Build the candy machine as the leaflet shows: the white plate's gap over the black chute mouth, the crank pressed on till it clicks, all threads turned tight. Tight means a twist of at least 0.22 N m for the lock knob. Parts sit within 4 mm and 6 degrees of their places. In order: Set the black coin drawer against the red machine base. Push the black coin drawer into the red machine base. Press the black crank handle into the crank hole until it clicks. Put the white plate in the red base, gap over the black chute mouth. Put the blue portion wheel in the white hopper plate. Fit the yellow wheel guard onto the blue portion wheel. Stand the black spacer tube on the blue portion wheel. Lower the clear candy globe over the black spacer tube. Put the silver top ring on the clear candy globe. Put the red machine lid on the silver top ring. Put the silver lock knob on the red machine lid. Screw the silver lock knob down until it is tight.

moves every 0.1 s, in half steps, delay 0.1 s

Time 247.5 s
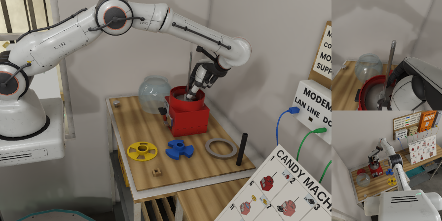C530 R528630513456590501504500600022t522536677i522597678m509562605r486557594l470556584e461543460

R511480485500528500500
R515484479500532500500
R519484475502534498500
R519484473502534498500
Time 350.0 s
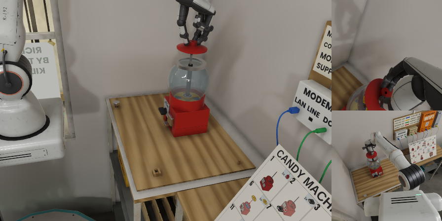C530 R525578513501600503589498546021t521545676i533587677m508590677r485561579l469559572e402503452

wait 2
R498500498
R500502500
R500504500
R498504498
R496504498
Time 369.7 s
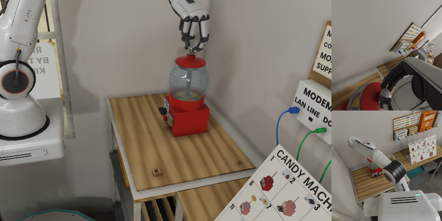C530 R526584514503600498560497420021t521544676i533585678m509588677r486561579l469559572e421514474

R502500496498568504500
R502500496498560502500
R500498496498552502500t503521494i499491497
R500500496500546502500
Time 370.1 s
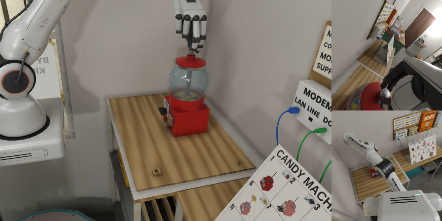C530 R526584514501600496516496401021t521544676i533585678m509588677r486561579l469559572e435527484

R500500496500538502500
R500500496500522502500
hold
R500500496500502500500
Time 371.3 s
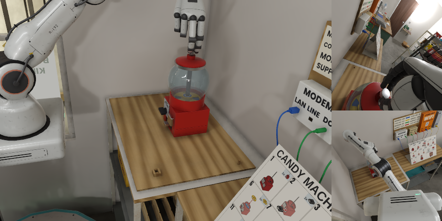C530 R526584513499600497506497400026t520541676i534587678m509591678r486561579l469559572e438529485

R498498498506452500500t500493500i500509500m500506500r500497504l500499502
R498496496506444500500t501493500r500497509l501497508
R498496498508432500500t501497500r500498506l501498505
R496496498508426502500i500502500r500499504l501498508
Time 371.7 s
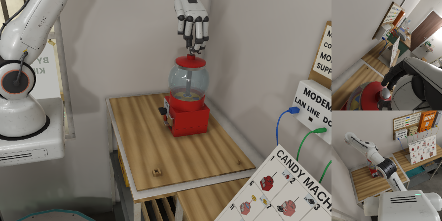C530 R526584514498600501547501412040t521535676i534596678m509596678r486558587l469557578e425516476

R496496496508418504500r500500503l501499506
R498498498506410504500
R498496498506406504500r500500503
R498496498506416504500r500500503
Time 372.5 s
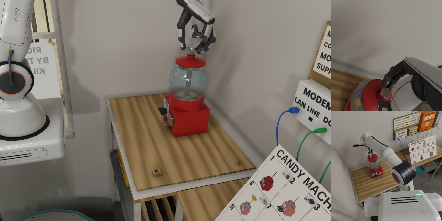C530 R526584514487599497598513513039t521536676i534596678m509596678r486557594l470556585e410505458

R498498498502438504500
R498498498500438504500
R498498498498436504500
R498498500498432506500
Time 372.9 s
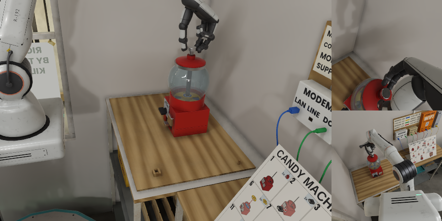C530 R525584514487599489581517556039t521536676i534596678m509596678r486557594l470556585e414507458

R498498500498430506500
R496500498496428504500
R494500498496426504500
R494498498494420504500
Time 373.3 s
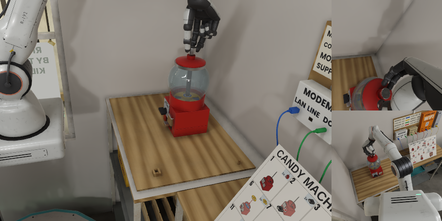C530 R525584514493598480540521589039t521536676i534596678m509596678r486557594l470556585e424511459

R496498498494416504500
R494498498494416504500
R492500496492416502500
R492500496492414500500
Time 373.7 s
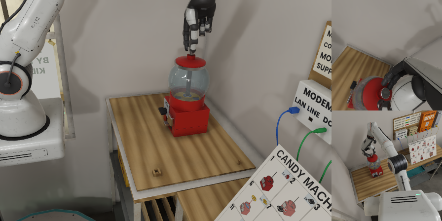C530 R525584513507597475479526594039t521536676i534596678m509596678r486557594l470556585e435518464

R492500496492414500500
R494500496492416498500
R494500496492424498500
R494498494494440498500
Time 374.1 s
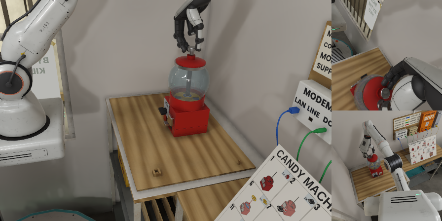C530 R525584513525595480429531563039t521536676i534596678m509596678r486557594l470556585e441524469

R496500496496462500500
R496500496496484502500
R498500498
hold
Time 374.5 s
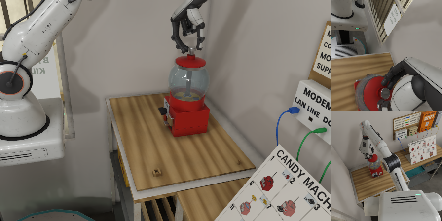C530 R525584513528595483419533549039t521536676i534596678m509596678r486557594l470556585e443526471

Rm500499500
R498498496t501506500i500494500m500494500
Rt501511500i500488500m500488500
Rt500511500
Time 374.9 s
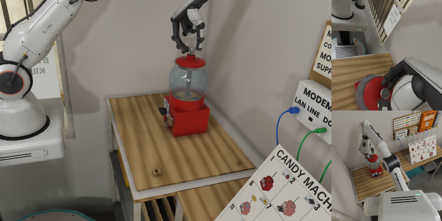C530 R525584513527595483419532549029t521541676i534591678m509591678r486557594l470556585e443526471

Rt500499500i500495500m500500499
Rt500504499i499499499m500497498
Rt501511497i499496498m500493497r500500496l501500497
R498498498502514500500t501516496i498494498m500491497l501501496
R500498500502532500500t501512497i499495499m500492498r500500496
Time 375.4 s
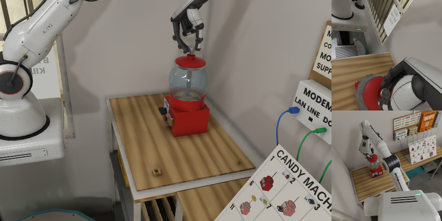C530 R525584513527595483420532550025t521542677i534587678m509590678r486557592l470556583e443526470

R500498502500552500500r500500496l501501496
R500498502500570500500t502513496i499494498m499492497r500500496
R502498502502580498500t502516495i499493497m499491496r500500496l500501497
R504498502502582498500t502517495m499490496r499501496l500501497
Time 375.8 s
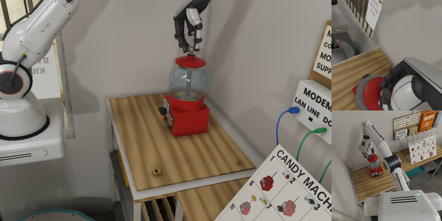C530 R525584513516595472448532579024t521542676i534587678m509589678r486557587l470557579e440522468

R504498502502582498500r499501496l500501497
R504498500502586496500r500501496l500501497
R504496498502586496500m500491497r500501497l500501497
R504496498502584498500
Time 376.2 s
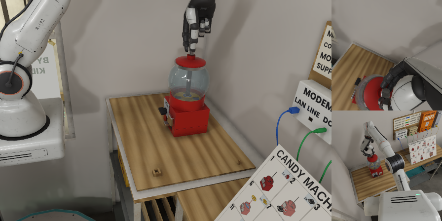C530 R525584514497594467506533594024t521543676i534587677m508589678r486558582l469559575e433517465

R504498498502584498500r499502498l500501498
R504498496500582496500
R504498496500584496500
R502498494500584498500
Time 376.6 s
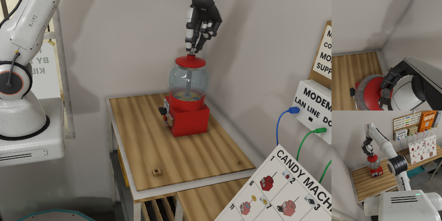C530 R526584514478594475561533572024t521543676i534587677m509589678r486560580l469560572e427513463

R502498494500584498500
R502498494498584498500
R500498492498584498500
R500498492498586498500
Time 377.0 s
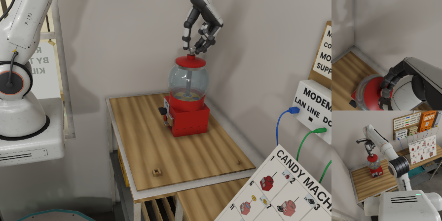C530 R526584514467594494592533521024t521543676i534587677m509589678r486560580l469560572e423511463

R498498492498590500500
R497498490498596500500
R495498490498598500500
R493498490498604502500
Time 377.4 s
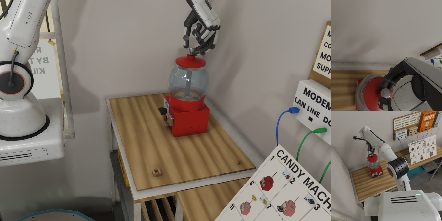C530 R527584513471594516584533457024t521543676i534587677m509589678r486560580l469560572e423511465

R494498492498608502500
R492498492498610502500
R490498495498610504500
R490498497498610504500
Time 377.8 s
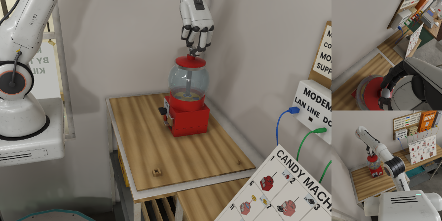C530 R526584513492594532525533409024t521543676i534587677m509589678r486560580l469560572e429516470

R490498497500612504500
R488498499500610502500
R490498501500610502500
R490498503502608502500
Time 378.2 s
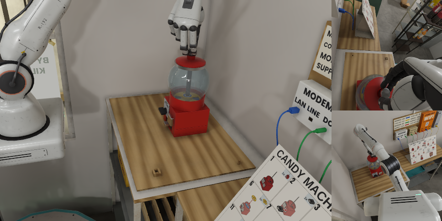C530 R526584512519594527449533421024t521543676i534587677m509590678r485560580l469560572e438523474

R492498504502604502500
R492498504502596502500t503516496i498494499m500489496r500501499
R494498504502588502500
R496498504502582500500
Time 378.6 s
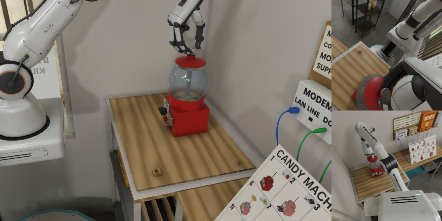C530 R525584513532595507408532478024t522543676i534587678m509590678r486560579l469560572e443528474

R498498502504566500500
R498498502504550500500
R498498500504526500500
hold
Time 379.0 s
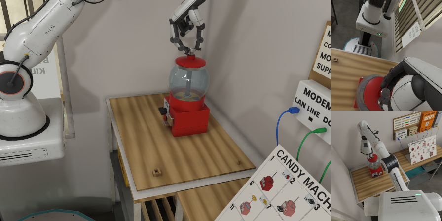C530 R525584513531595492408532521024t522543676i533587678m509589678r486561579l469560572e444528473

R498498496502500498500
hold
hold
Rt501512497i499496499m499493497
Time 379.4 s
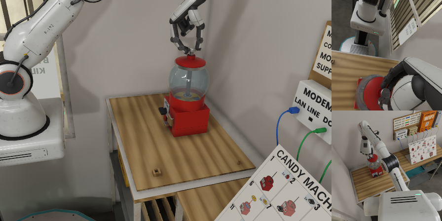C530 R525584513532595493408532522025t521542676i534587678m509590678r486561579l469560572e443527472

Rt500503499i500499499m500498499
Rt500499500i500501500m500501500
R500498498t500499500i500501500m501501500
Rt500498500i500502500m500502500
Rt500498500i500502500m500502500
Rt500494500i500508500m500506499r500499502l500499502
Rt500496500i500508500m500506499r500499505l501497504
Ri500505500m500504499r500498505l501497508
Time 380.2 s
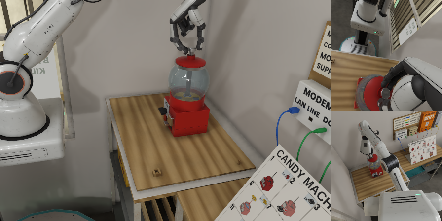C530 R525584513532595493408532522036t521537676i534594678m509595678r486560580l468559573e443527472

Rm500501500r500498509l501499504
R498498498500496500500m500499500r500499506l500500502
R498498496500478500500r500500505l500500502
R498498494500458500500r500500503l500500504
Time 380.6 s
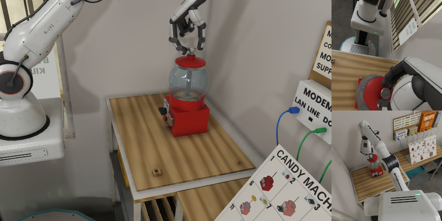C530 R525584513532595494407532519040t521536676i534597678m509597678r486558589l469557579e443527473

R500498492500436500500r500500503l501500502
R499498490500422500500r500500503l501500502
R501498490498412500500r500499502l501500502
R502498492498406500500
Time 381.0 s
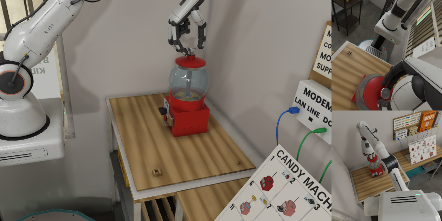C530 R526584512531594511410533471039t521536676i534597678m509597678r486558593l469557582e441526474

R504498494498400500500l500499501
R506500494498394500500l500499501
R508498496498390500500
R508498496498390498500
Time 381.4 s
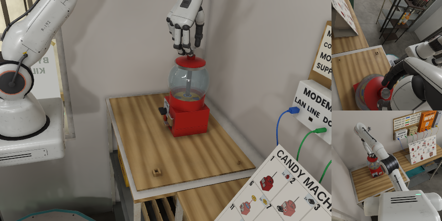C530 R526585513514594530456533417039t521536676i534597678m509597678r486557594l469556584e436521473

R506496498498388498500
R506496502500388498500
R506496504500388498500
R504498504500390496500
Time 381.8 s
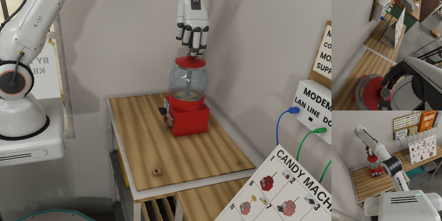C530 R527585513486594531534533412039t521536676i534597678m509597678r486557594l469556584e428515469

R502496504502394496500
R502496506502396498500
R500496506502400496500
R498498506502406496500
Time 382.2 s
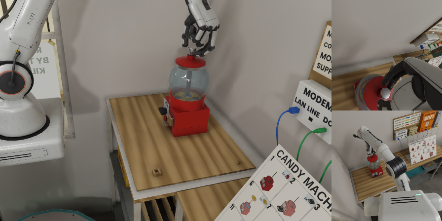C530 R526585514468594511587534464039t521536676i534597678m509597678r486557594l469556584e423512465

R496496504502410498500
R496496504504414498500
R496496504504416498500
R494496502504416498500
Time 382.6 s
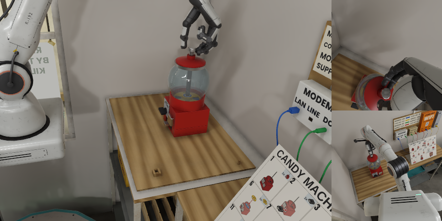C530 R526585514468594489590534528039t521536676i534597678m509597678r486557594l469556584e424511463

R494498502502416500500
R492498500502416500500
R492498500502418500500
R492498498502418502500
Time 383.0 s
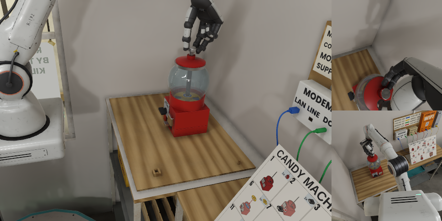C530 R526585514481594473556533576039t521536676i534597678m509597678r486557594l469556584e428513463

R492496498502416502500
R492498498502416502500
R490498497502414502500
R492498494500416502500
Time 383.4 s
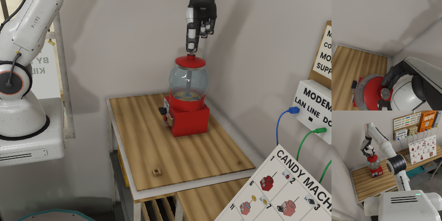C530 R525584514502594467499533594039t521536676i534597678m509597678r486557594l469556584e434518465

R494498494500416502500
R494500494498418504500
R494500492498420504500
R494498492498428502500
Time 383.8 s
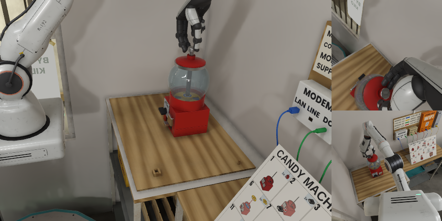C530 R525584513521594475443533575039t521536676i534597678m509597678r486557594l469556584e440523468

R496498494498442502500
R496498496498464502500
hold
R498498496498498502500
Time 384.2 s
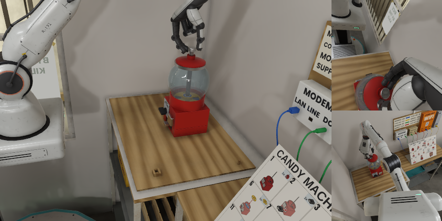C530 R525584513528595484419533549039t521536676i534597678m509597678r486557594l469556584e442525470

R498500496
hold
Rt500506500i500495500m500494500
Rt500511500i500489500m500489500
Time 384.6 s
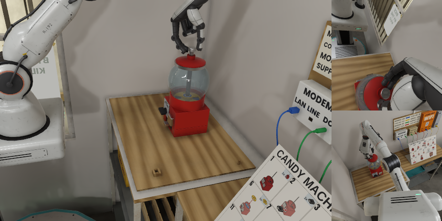C530 R525584513528595483419532549039t521536676i534596678m509597678r486557594l469556584e442526471

Rt500511500i500489500m500489500
Rt500501500i499500500m500500499
Rt501507498i499501499m499498498r500501497l501500498
Rt501513496i499498498m499495497r500500496l501501496
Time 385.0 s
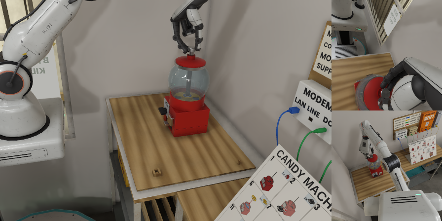C530 R525584513528595483419532549027t521541677i533589678m509591678r486557594l469556584e443526471

R498498498500512500500t501507498i500498499m500497499r500500496
R498498500500532500500t500505499r500500496l501501496
R498498502502554500500t501506498m500496498r500500496l501501497
R500498502502572500500t501509497i500498499m500495498r500501496l501501497
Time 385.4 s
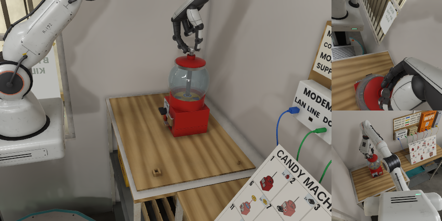C530 R525584513524595478428533562026t521543676i533589677m509591678r486557588l470557579e442524469

R502498502502578500500t502512497i499497499m500494498r500501496l500501497
R502498504502582498500t502513497i499496499r500501496l500500497
R502498502502584498500t502514496m499493497r499501496l500501497
R504498502502584498500r499501496l500501497
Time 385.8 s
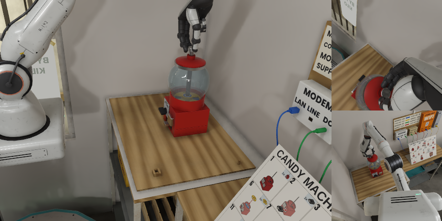C530 R525585513507594468475533591025t521543676i533588677m509591677r486558583l470558575e437520466

R504498500502586496500t503515496i499494499m500491498r499501497
R504498500502586496500r500502498l500501498
R504498498502584496500
R504498496500582498500
